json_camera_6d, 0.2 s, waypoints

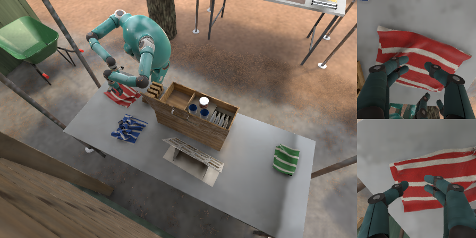R -540 -348 1707, 3 49 87, 72 60 -36, 32, tips 0 -25 145, 12 24 147, -12 24 147. L -534 -229 1632, 3 48 87, -93 -30 19, 32, tips 0 25 145, 12 -24 147, -12 -24 147. Base. Camera 1382, -3 -49 -87
{"right": {"position": [-0.540, -0.348, 1.707], "rotation": [0.696, -0.634, 0.337, 0.718, 0.597, -0.357], "gripper": 0.032, "thumb": [0.000, -0.025, 0.145], "index": [0.012, 0.024, 0.147], "middle": [-0.012, 0.024, 0.147]}, "left": {"position": [-0.534, -0.229, 1.632], "rotation": [-0.358, 0.821, -0.444, -0.933, -0.302, 0.195], "gripper": 0.032, "thumb": [0.000, 0.025, 0.145], "index": [0.012, -0.024, 0.147], "middle": [-0.012, -0.024, 0.147]}, "base": [0.000, 0.000, 0.000]}

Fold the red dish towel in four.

{"right": {"position": [-0.508, -0.328, 1.705], "rotation": [0.664, -0.658, 0.355, 0.747, 0.565, -0.349], "gripper": 0.033, "thumb": [0.000, -0.026, 0.145], "index": [0.012, 0.023, 0.146], "middle": [-0.012, 0.025, 0.147]}, "left": {"position": [-0.544, -0.221, 1.642], "rotation": [-0.485, 0.768, -0.418, -0.874, -0.416, 0.251], "gripper": 0.032, "thumb": [0.000, 0.025, 0.145], "index": [0.012, -0.023, 0.147], "middle": [-0.012, -0.024, 0.147]}, "base": [0.000, 0.000, 0.000]}
